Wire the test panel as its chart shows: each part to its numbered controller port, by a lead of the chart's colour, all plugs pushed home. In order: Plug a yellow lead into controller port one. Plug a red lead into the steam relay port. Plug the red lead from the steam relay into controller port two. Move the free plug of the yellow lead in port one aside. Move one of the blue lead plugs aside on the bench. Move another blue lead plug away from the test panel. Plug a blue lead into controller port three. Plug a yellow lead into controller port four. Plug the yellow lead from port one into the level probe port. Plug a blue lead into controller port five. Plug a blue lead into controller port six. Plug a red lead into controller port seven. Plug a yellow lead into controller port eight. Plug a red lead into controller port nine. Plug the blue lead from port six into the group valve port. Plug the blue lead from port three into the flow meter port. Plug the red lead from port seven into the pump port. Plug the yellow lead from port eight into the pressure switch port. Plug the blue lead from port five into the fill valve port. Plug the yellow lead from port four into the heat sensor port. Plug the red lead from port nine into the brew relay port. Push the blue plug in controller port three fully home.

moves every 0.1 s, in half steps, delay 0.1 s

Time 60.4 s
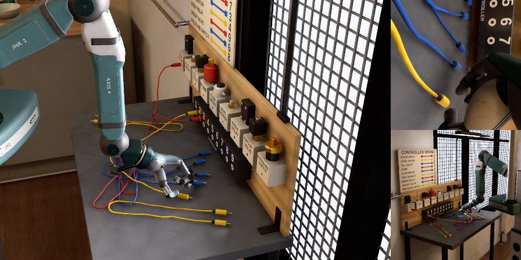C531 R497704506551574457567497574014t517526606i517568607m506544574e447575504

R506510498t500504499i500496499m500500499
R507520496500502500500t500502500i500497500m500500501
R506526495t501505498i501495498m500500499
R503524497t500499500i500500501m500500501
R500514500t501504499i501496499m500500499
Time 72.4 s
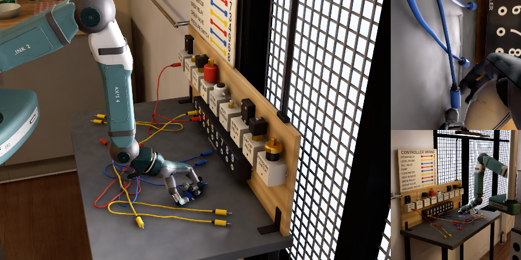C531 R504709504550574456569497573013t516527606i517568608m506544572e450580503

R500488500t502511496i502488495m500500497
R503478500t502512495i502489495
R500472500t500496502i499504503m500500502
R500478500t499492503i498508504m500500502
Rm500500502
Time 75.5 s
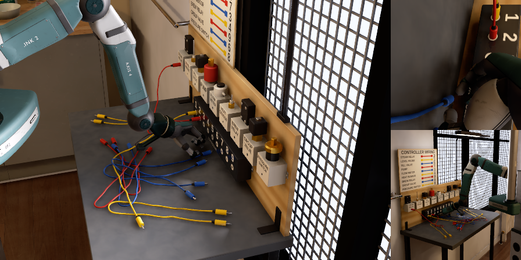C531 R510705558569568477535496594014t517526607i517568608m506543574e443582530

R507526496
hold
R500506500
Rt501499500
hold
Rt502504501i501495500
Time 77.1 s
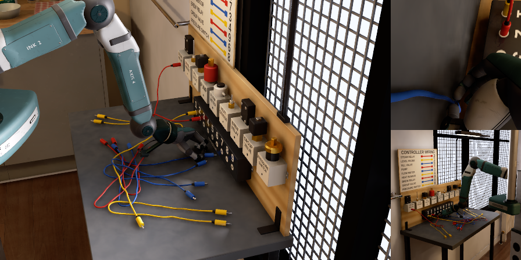C531 R512708557571566477534496594002t517534606i519558608m506543574e445587530

Rt501500500i500499499
R497508497t501502498i501495497m500500499
Ri501495498m500500498
R495506497
R479506494t501502499i501496499m500500498
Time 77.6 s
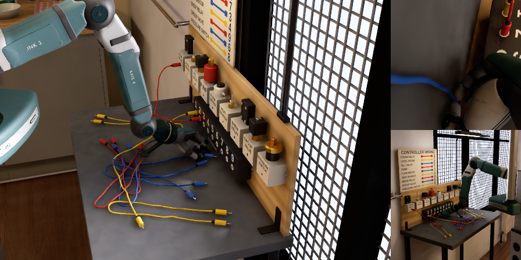C531 R512708557571566477534496594000t518536605i519555607m506543573e445587530

R463504486t500503499m500500498
R451490478t500504499i500495498m500500498
R450476471i500494498
R461472452500506500500t501505498i501494497m500500498
R470482434500510500500t501507497i502493496
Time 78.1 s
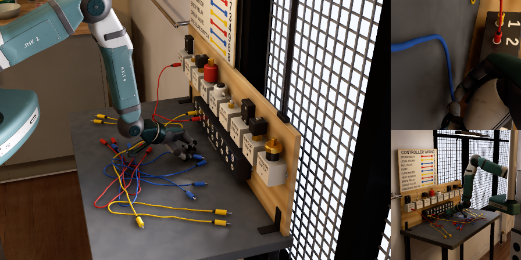C531 R503705552571567477534496594000t518536606i519554608m506543570e443582530

R473492423500512500500i502492496
R477496421500514500500t501508496
R475498419500514500500t501509496i500491495m500501499
R477500421500514500500t501510495i500491494m500501498
R477500421498516501500t501509496m500500497
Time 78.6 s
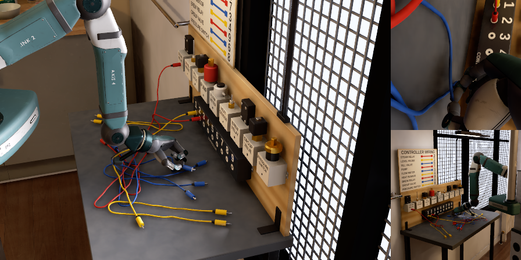C531 R496703533568567469545496589000t517536606i520554608m506544568e445578522

R477500421498516501500m500500497
R475500419500516500500t501510495i502490494m500500497
R477502421499516498500
R478508425500516500500t502511494m500501498
R481516433500516500500i501489493
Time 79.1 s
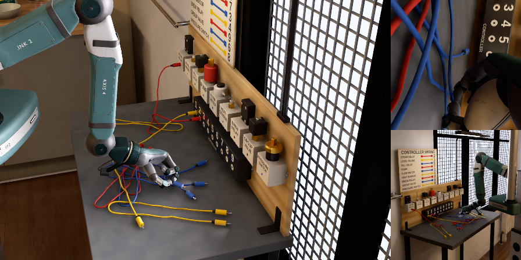C531 R490704514563567460557496582000t517537606i520553609m506544564e447578512

R487524456t502510495i501490494
R495528478
R499520493
R500508497500500500500
Rt502513493i503488492
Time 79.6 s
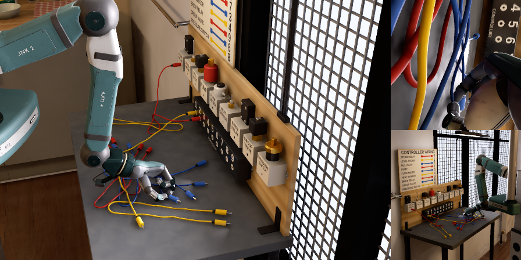C531 R488708506560567456562496579000t517536607i519554609m506545563e451583506

Rt502514492i503486491
Rt502515491
Rt502510495i502492494m500500502
Rt501500498i500503498m500499503
Rt500493500i498511499m500500508
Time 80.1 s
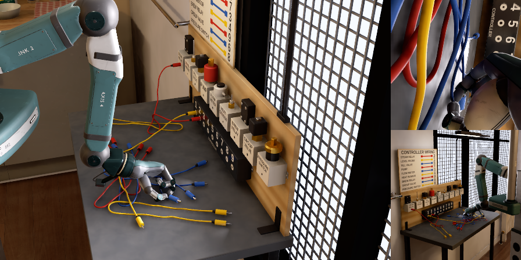C531 R488708506560567456562496578000t518537606i519554608m506545564e451583506

R500504500t500491501i498512500m500498509
R500494500t500490502i498512501m500499507
R500482500t501491502
R500474500t501495501i500501500m500500502
R498474501t500501500i500498500
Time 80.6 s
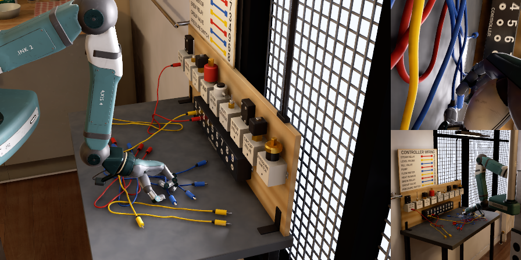C531 R488706506560567456562496579015t518526607i517568607m506543573e450582506

R500482500
hold
hold
hold
R503482503506502501500t500501499i500499500m500501500
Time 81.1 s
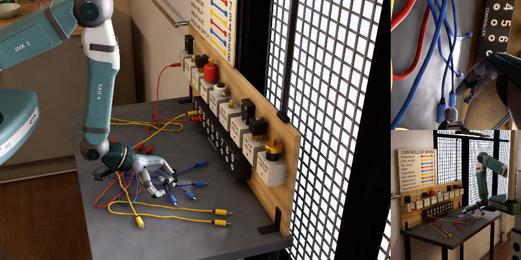C531 R488703506560567456562497579012t518528607i517566607m506543575e448578506

R508464509514506501500t500504498i501496498m500500498
R515458521531516506500t500501499i500498499m500500499
R523464531546524509500t500504499i501495499m500500498
R530466540561534512500t500498501i500502501m500500501
R534468545568538514500t500498501
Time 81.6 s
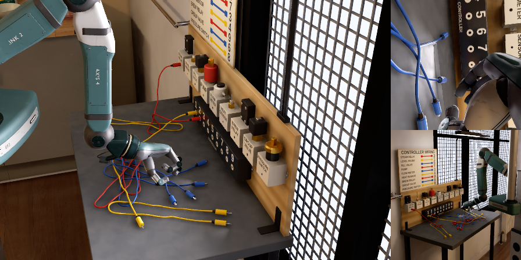C531 R491696511551579467572482567006t518531605i518562606m507543573e443570506

R535472549572542516500i499503501
R535478549572542516500
R532488549572544516500
R534500547572544516500
R532512549574544517500
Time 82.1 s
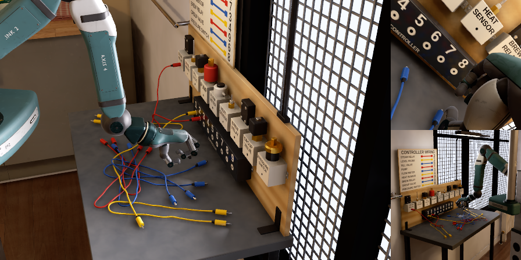C531 R499691525533594508593466517010t518529606i517565607m507543574e439564508

R532522549572544518500
R531526547568542517500
R529530541562538516500
R525534537553532514500
R520536530540524511500
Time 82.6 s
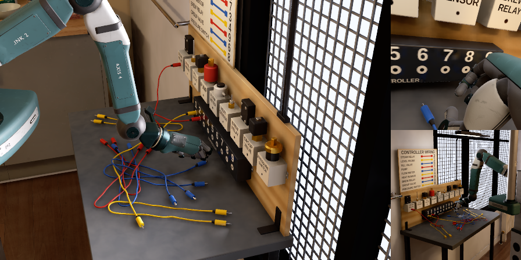C531 R506697538529582550594487468010t518529606i517565607m507543574e444572513

R512540521524514507500
R506538511
R503526503503502500500
hold
R499502498500500500500
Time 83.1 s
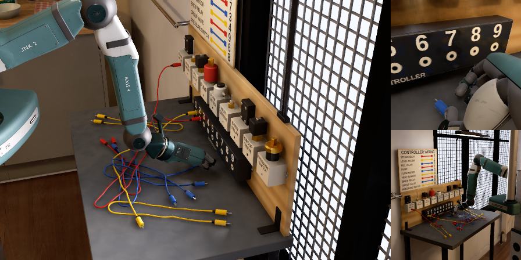C531 R509705543530575559591497458010t518529606i517565607m507543574e448582516

hold
R500500500
hold
R499504506t500498500i500502500
R499512514500498500500
R501520517502498499500
R502526512502498499500
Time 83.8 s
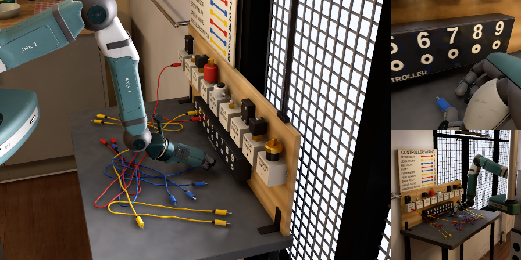C531 R508706544530575560591497459012t518527606i517567607m507543574e449583517

R498522504
hold
R499504498t499499501
R500504500
Rt498498501
Rt499504501i500495500
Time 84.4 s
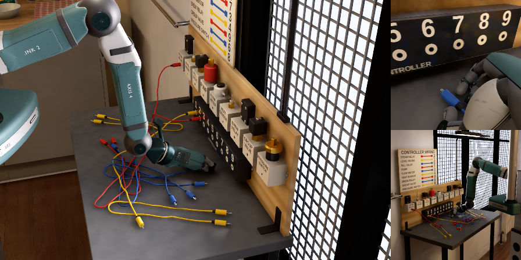C531 R508709546530574560591497459012t519528606i517567607m507543574e450587518

R498504501
hold
R500504503i501495500
Rt499502500
Rt499498500i501495500
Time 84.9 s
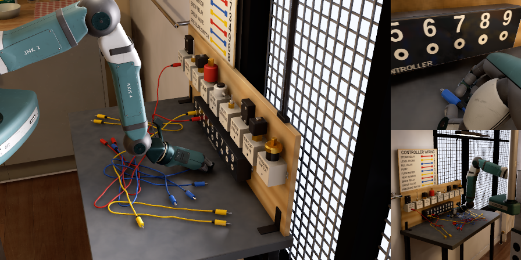C531 R508709546529574561591497460005t519532606i518561608m507543574e450587519

Rt499501499i500497498
R502502499t500509496i501491495m500500497
Rt501516493i503486491
Rt501517492i503486491m500500497
R500498500t501516493i503485492m500500497
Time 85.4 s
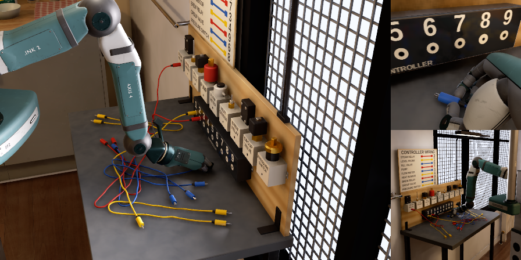C531 R508710546529574560591497460001t518534604i519557607m507543572e450587519

R500494500t502517492i504483490m500500497
R500488500t502516492m500500497
R500480500t502512494i503487492m500500497
R500474500t501508496i502491494m500500497
R501470502t501508497i502491495m500500497
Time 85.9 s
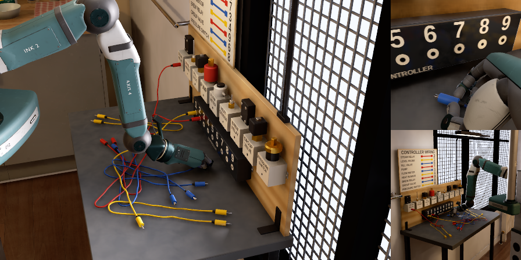C531 R508707546529574560591497460000t518535605i518557608m507543567e449585518

R500476500m500500497
hold
R498498501
Rm500501499
hold
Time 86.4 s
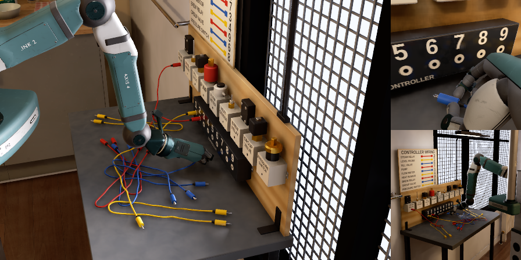C531 R508703546529574560591497460000t518535606i519557608m507544564e447581518

hold
R498484504504502505500
R495468512510506510500
R489460524521514516500t501509495i502490494
R482462535532520526500t501508496i501491495
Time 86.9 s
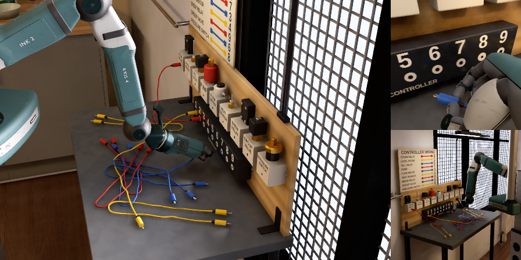C531 R507699548528572563590503457001t518535606i519557608m507544563e446578518

R480464545536526535500
R475464552539530538500t501509496i501490494
R475472554537534539500t501511495i502489493
R472482557536536540500t502513494i503487492
R473494558533538540500t502514492i503485490
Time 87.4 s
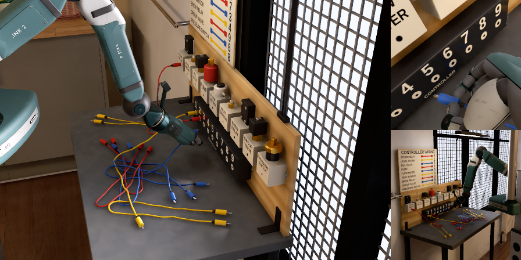C531 R501690560526558577569544443001t518535605i518557608m507544563e437567522

R473502558530540540500t503516491i504483489
R474512557526540541500t503518489i504482487
R479518556520538538500
R495522551514532530500
R514522543511524522500t502516491i503483489m500501499
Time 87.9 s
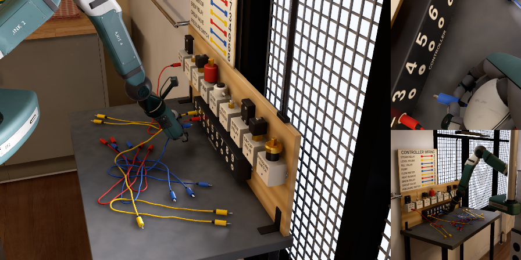C531 R495692574535550579528575440000t518536605i519557608m507544563e432566530

R528518531505514512500t502514492i503485490
R531514516t502510495i502488493m500501499
R521508506t501507496i501491494
hold
hold
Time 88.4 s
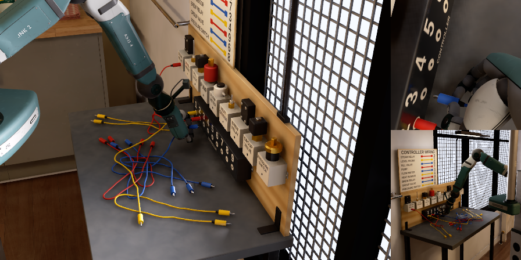C531 R501696580538551577517578440001t518535605i518557608m507546562e435572534

hold
hold
R503500500505504496500
R505498503508506494500
R505498503509506492500
R507498502509506492500
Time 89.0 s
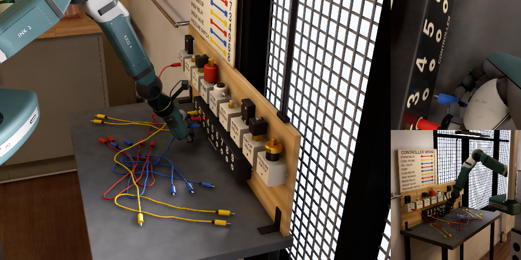C531 R502695580542547578518580443001t518535605i518557608m507546562e435572534

R510500502508504494500
R511500504
R510500502
R510498502500500500500
R508498501
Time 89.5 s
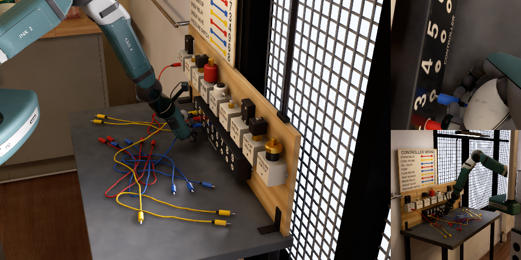C531 R504695581545542579519581445001t518535605i518557608m507546562e436574534

R508500501
R510500502500502503500t502510496i502489494m500499501
R511498504498502504500t503511495i503488493
R514496504499502506500t503513493i503486491
R515496506500502503500t503515492i502484489
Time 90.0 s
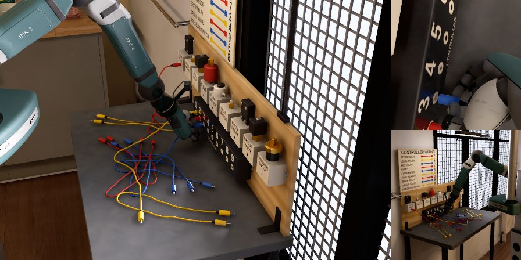C531 R505695581545544578517581444001t517535605i523558608m507545563e436574534

R518494509501502502500t503517491i499482488
R516498510t504518490i502481487
R518498509500500500500
R519498510
hold
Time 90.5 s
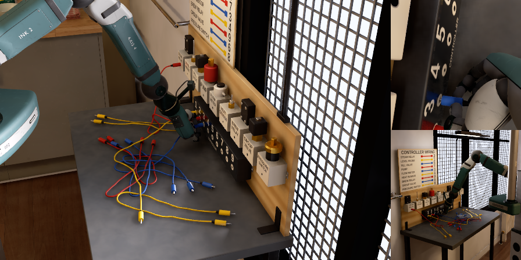C531 R507695581545545577514581444000t514536604i519558608m507545563e436575534

hold
R509498508502498496500
R504498505502496493500
hold
R504498505
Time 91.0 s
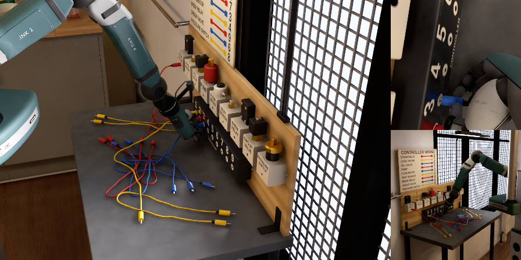C531 R507695581545543578517581445000t515536605i519558608m507545563e436575534

hold
hold
R509498505
R514498507
R518498509
R522498511
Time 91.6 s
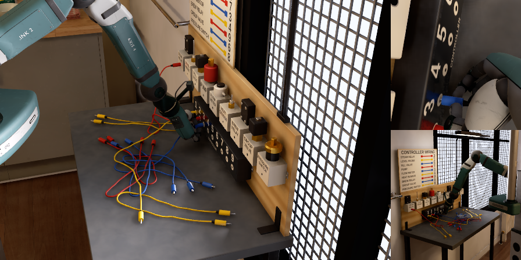C531 R507695582545544578517581444000t515536605i519558608m507545563e437575534

R524498511
R524498511
R522496511
R518496509
R511496507
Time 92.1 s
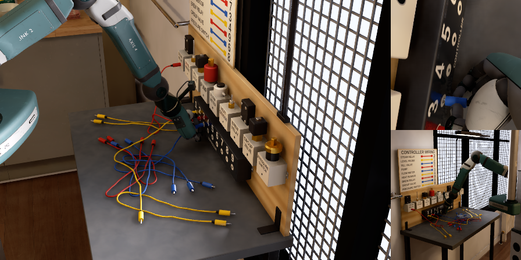C531 R508695582545544578517581444000t513536604i519558608m507545563e437576534

R505496503
hold
R505498503
R504498505
hold
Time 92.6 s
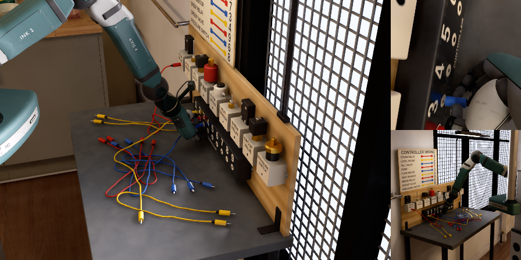C531 R508695582545543578517581444000t514536605i519557608m507545563e437575534

hold
hold
hold
hold
hold
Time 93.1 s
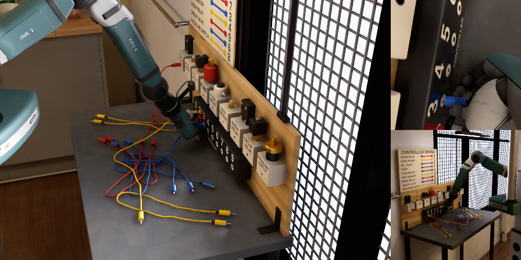C531 R508695582545543578517581445000t514536605i519557608m507545563e437575534

hold
R504496502t504512494i502487493
R501496502t501503499i501497499
Rt500498500i500501500
R501498502t499496500i498503500
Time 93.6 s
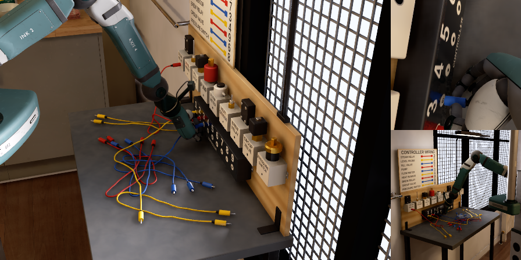C531 R508695582545543578517581444000t514536605i520558608m507545563e437575534

R497500503503502497500t500494502i499506500m500500501
R490504500506504498500t502494501i499506499m500499505
R486504499507506499500t503498501m500498507
R486504499507508499500i499501500m500499508
R490502498t502501500m499500508
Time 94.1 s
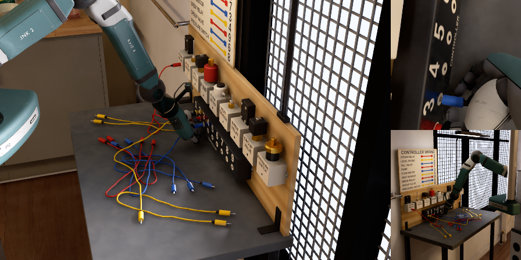C531 R507695582548540578517583447010t515529606i518565608m507543567e436575534

Rm499501507
R500500500502500499500m499502506
hold
R500502500500500500500
hold
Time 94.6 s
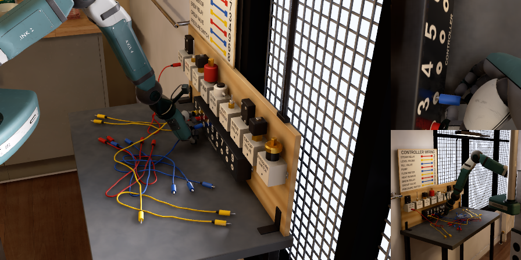C531 R505696582550538578516584449009t517530606i518565608m506544576e436575535

Rm500501501
hold
Rt500505500i500494500m501500499
R500506500m500499498
R499510498i500497499m500499498
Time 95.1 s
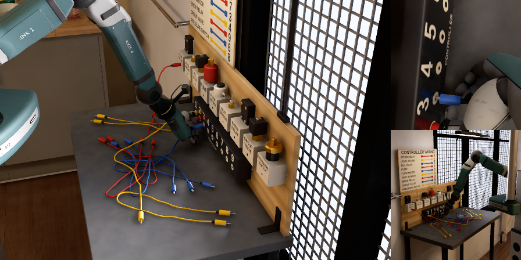C531 R505696582550538578516584448008t517531606i517564608m506544576e436575535

R499508498i500501499
R500504500
Rt500501500
Rt500502500
R500492500t500502500
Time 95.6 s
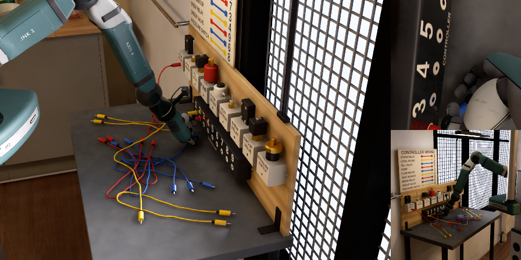C531 R505697582550538578516584448003t517535606i518562608m506543575e437576535

R500486500t500502500
R504486502500502503500t500502500
R507494502
R510498502499504506500
R510498502t500501500
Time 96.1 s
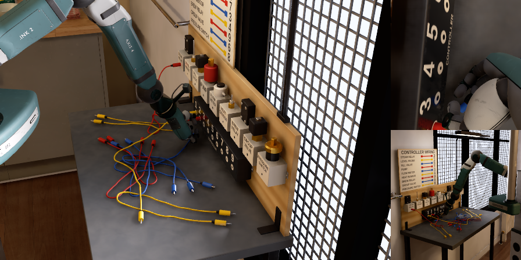C531 R506695582550539578515584448000t517538606i518562608m506543575e436575535

R510498502500502503500
R510500502t500501500
R511500504t500496500
R510500502t501503496i501493497m500500498
R507498502t500501500i500495500m500501500
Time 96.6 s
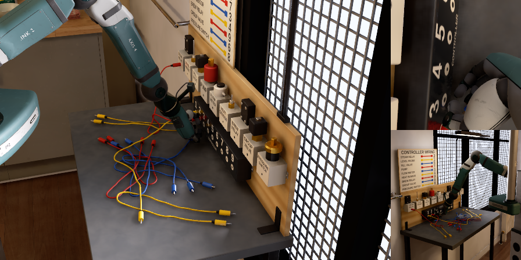C531 R509695583550540577512584448000t517538606i518562608m506543575e437576535

R502500499i500496501m500500501
R493500498500498497500i500497502m500500501
R486502496501496494500i501495500
R489500496t500503500i501495500
Rt500504500i501495499
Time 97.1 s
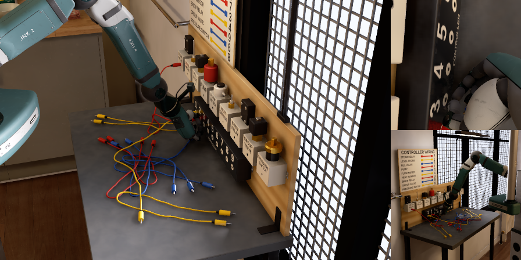C531 R508695583550539577514584448000t518539606i519556608m506543574e437576535

Rt501505497i501495497m500500499
Rt502512492i502488492m500500497
Rt502510493i502489493m500500498
Rt501505496i501495496
R497500500t500495500i499506500m500500501
Rt500488502i498513501m500500502
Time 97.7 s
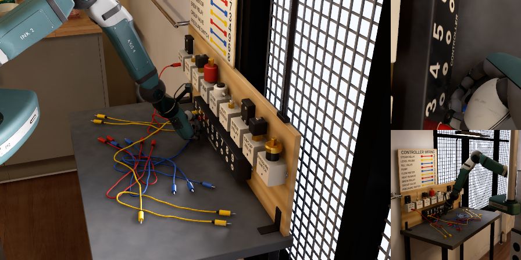C531 R508695582550539578515584448000t518542606i520551607m506543572e437575535

R497498497t500487503i498513502
R490494488t500491502
R478486477498500501500t500497499
R465472467491494505500
R462464466482484507500
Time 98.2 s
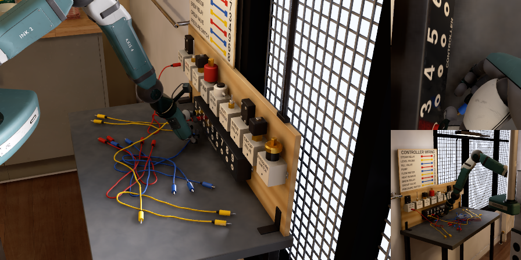C531 R505694580550539577515584448010t518529608i518565608m506543574e436573534

R477476478473474512500i500499500
R498494494470470517500
R517512512479478512500t500501500i500499499
R524522519491488505500
R514518514
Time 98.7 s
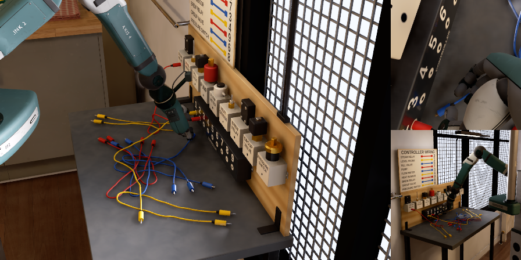C531 R501691576531558575519574435010t518529606i518564608m506543574e433567530

hold
R500500500
hold
R500502500499498498500t500501500
R499502498498490491500t500504498i500496498m500500499
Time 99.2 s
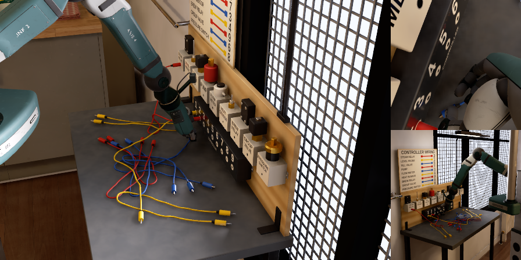C531 R503693578530559575520574435009t518530606i518564607m506543574e435570532

R497504497498478481500t500502500i500497500m500500501
R499506496495464468500t500505498i501494498m500500499
R496510495490452456500t500499501i500501501m500500501
R495510494483442444500t501504498i501496498m500500499
R492510496476440437500t500498501i500502501m500500501
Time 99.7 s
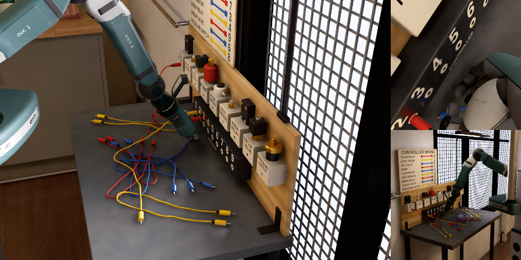C531 R502694578523556579549564441002t518534605i518560606m506543573e436571531

R492512496473442432500
R492514499471448433500i499502502
R491520502473460442500
R493524504478470454500
R495534507487482472500
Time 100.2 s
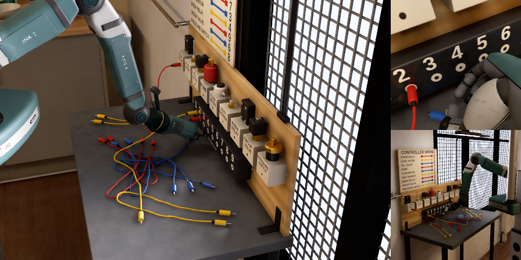C531 R500698577519564575594511467005t518532606i518562608m506543574e440580533

R499538508494492487500
R501526507
hold
R500500500
hold
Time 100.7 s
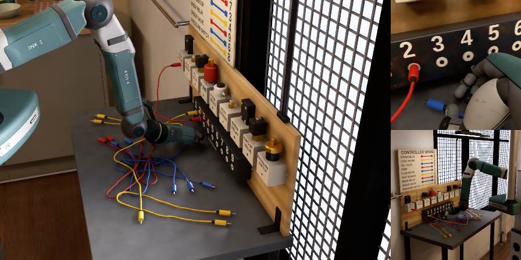C531 R500705578521566572597496475005t518532606i518562608m506543574e443588535

R501502502
R503508510500498500500
R504516517
R503524513
R501524504
